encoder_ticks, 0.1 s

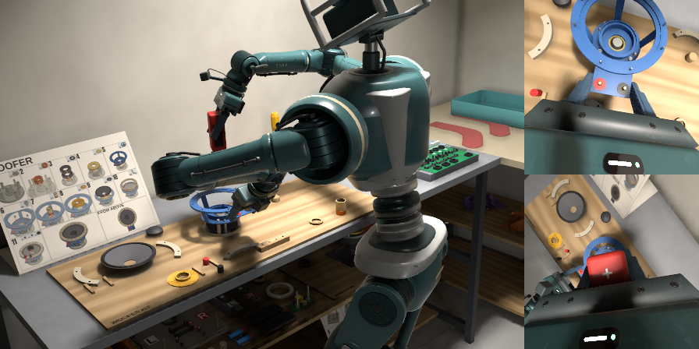R joints 96 36 -86 103 -95 70 -156, 516 -58 286, 35 34 -87, 71 -71 1, 42. L joints 76 25 -110 127 -157 79 -85, 388 13 93, 60 -22 -77, -34 -94 0, 63. Torso joints 444. Base. Camera -466 1262 776, 50 -79 -36, -86 -51 -6
3145,2461,1074,3221,966,2842,271,42,2916,2335,800,3493,266,2943,1084,63,444,0,0,2048

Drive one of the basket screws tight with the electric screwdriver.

3145,2463,1076,3221,970,2842,263,32,2916,2335,800,3493,267,2944,1085,54,444,0,0,2048
